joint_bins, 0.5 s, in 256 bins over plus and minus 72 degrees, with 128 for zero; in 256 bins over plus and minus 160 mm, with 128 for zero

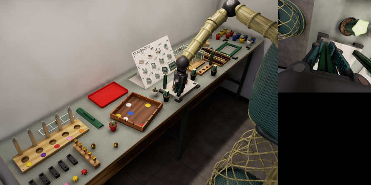R joints 103 17 51 105 -86 -54 -6, 652 35 79, 0 0 -100, 100 -2 0, 20. Torso joints 806. Base. Camera -72 1218 1134, 54 -57 -62, -73 -68 0

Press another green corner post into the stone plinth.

128 128 128 127 128 128 127 72 129 128 128 128
